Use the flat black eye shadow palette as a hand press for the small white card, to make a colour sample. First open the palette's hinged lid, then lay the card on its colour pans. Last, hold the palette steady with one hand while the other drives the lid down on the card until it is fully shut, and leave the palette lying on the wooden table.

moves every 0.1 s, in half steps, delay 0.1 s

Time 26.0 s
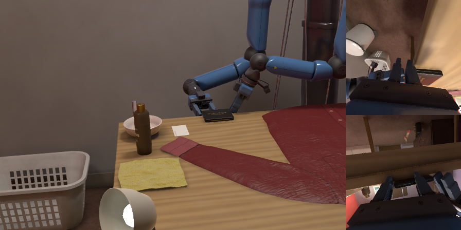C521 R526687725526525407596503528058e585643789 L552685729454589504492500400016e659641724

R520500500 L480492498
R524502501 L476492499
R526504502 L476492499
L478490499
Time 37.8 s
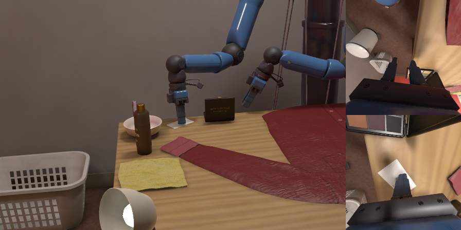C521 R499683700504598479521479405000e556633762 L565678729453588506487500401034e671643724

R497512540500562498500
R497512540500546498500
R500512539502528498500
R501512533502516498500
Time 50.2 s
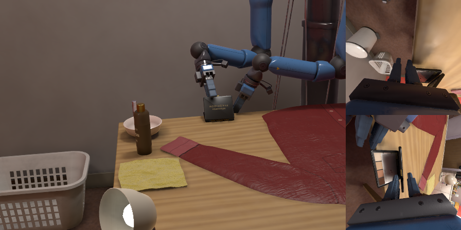C521 R531664714517568429515426434024e591643791 L554684728453588507485500401016e660642724

R503536533479480493500
R500532527477484493500
R499528522479488493500
R500524518485492495500
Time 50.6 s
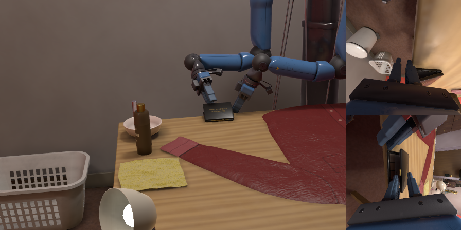C521 R531673723531553421519415451024e590643790 L554685728454588507485500401016e660642724

R501520515491498496500
R501512513495500497500 L498500500
R499506512
R498502508
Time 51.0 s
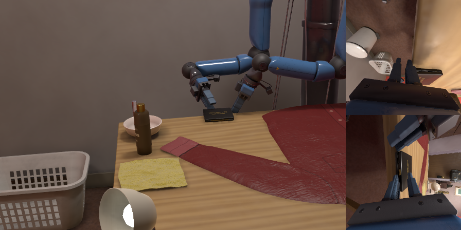C521 R531677726535544417517410460024e589643789 L553685728454588507485500401016e660642724

hold
hold
R500484500502500500500
R501468494504500501500
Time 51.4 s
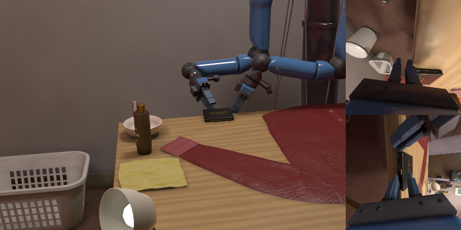C521 R531678727535544417517410460024e589643789 L553685728454588507485500401016e660642724

R508472473509500504500
R515488452515500507500
R517504442517498508500 L498500500
R514516444515500505500
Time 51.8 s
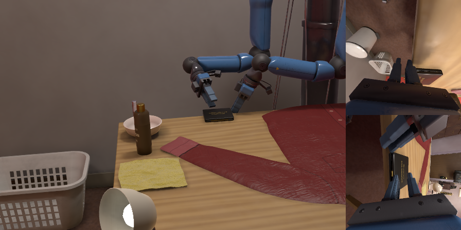C521 R533673722534551421520414453024e590643790 L553685728454588507485500401016e660642724

R508514465509500504500 L498500500
R502508490 L496498499
R500508500 L496498501
R500510502 L494498501
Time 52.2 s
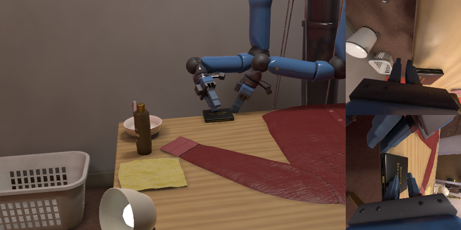C521 R535675714533558425523418447024e589643790 L553685727454588507485500401016e659642724

R500512502 L494498501
R500514500 L492498500
R500518500
R502520500
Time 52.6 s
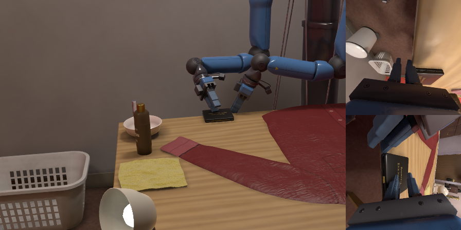C521 R535676714533557425524418448023e589643790 L553684728454589507485500401016e659641724

R502522500
R502524500
R502524500
R502526500
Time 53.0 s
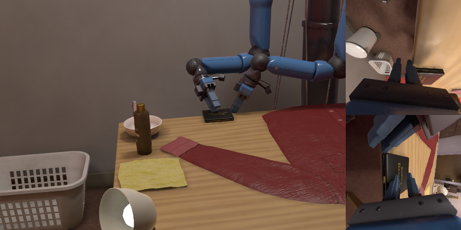C521 R535676714532556424524417449022e589643790 L553684728454589507485500401016e659641724

hold
hold
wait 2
R502528500
R502530500
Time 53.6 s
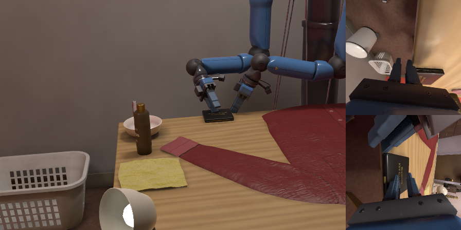C521 R535676714533556424524417449022e589643790 L553684728454588507485500401016e658641724

R502532500
hold
R502530498
hold
hold
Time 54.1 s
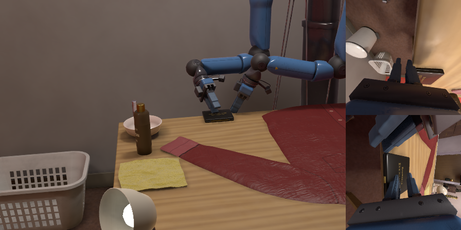C521 R534677714532556424524417450022e588643790 L553684728454588507485500401016e658641724

R502524500 L498500498
R500516498505498497500 L504500499500498500500
R501510496 L515494499500496500500
R500506490504498501500 L524488501
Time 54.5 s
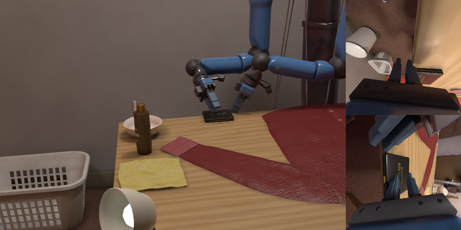C521 R534677714534556424523417449023e588643789 L554684728454588506486500401016e659642724

R498506471504500501500 L533474501
R498508452502502500500 L541462501
R499508447502504500500 L549452500
R499508447502506500500 L553448501
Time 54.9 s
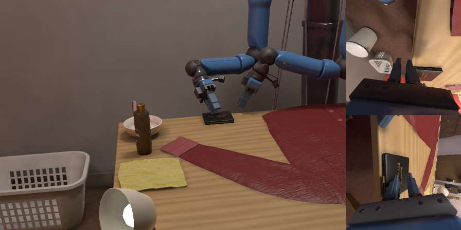C521 R534676707533557425523418448023e586643788 L562677728453588506487500401016e666642724

R499508447504506501500 L549452500
R499510449506508501500 L539460500
R499510447506510501500 L520478500
R499510447508512502500 L506494499
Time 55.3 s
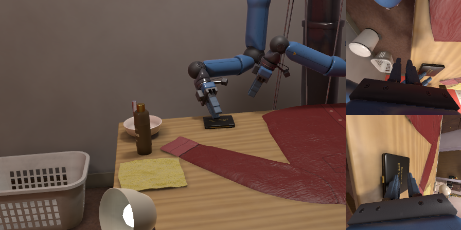C521 R534676696528559425521420445023e583642786 L572667729453588506487500401016e674643724

R497510448508512502500
R497510448508510502500
R499510447508510502500
R499510447510512502500
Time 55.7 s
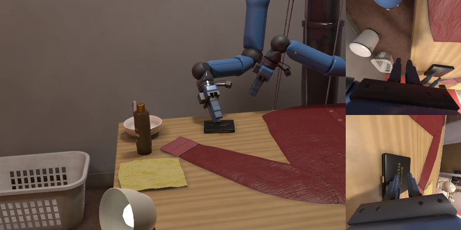C521 R534676684521564426518423439023e580642782 L572667729453588506487500401016e674643724

R499510447510512502500
R499510447508510502500
R499510449510510502500
R499510449512510501500
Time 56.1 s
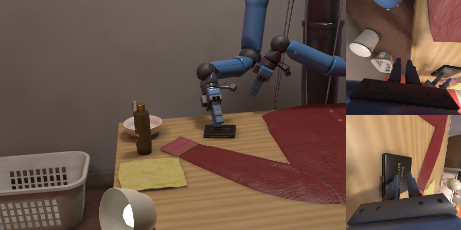C521 R534677673514569429514427433024e577641777 L572667729453588506487500401016e674643724

R499510451510508500500
R497510456506506499500
R497504467
R499496477502500500500
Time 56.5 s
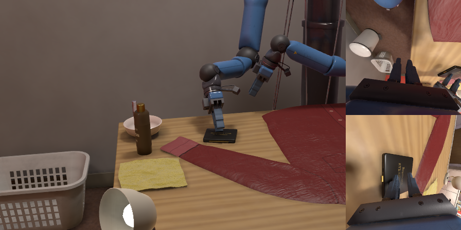C521 R534677663510573432510431428024e573639769 L572667729453588506487500401016e674643724

R498488489
R499480496
R500484500
hold
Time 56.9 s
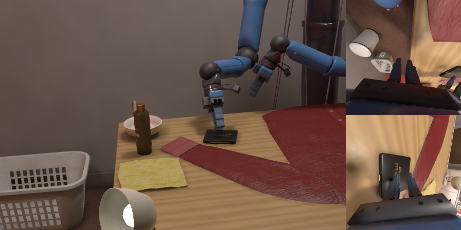C521 R533674660510573433511432428024e572638766 L572667728453588506487500401016e674643724

hold
hold
R500484510500500500536 L500500500500500500540
R499462524 L500500500500500500540
R498442538 L500500500500500500540
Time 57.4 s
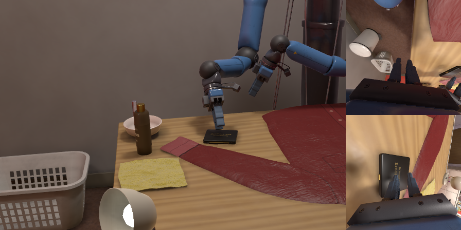C521 R533672661510573433511432428024e572638767 L572667728453588506487500401016e674643724

R498430545 L500500500500500500540
R497438540 L500500502500500500534
R498456528
R499478514 L500500500
